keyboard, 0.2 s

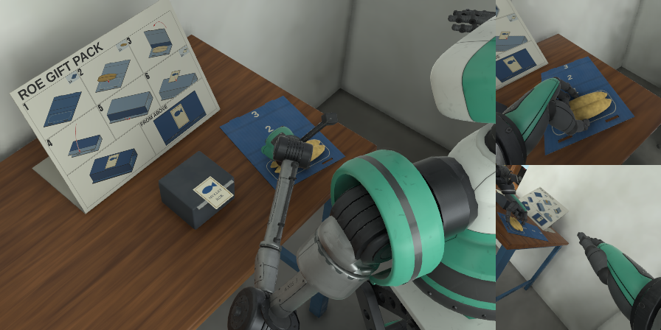R 525 982 1153, -55 82 16, -79 -57 23, 28, tips 56 104 75, 26 140 101, 5 153 102, -18 145 98, -39 121 88. L 106 1115 956, 36 91 22, 54 -1 -84, 32, tips 15 -15 124, 15 -79 125, 6 -45 62, -10 -43 56, -22 -42 51. Base. Camera 1953, 0 77 64, 100 1 0

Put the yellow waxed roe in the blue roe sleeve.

L> thumb 0 6 0 index 0 -5 0
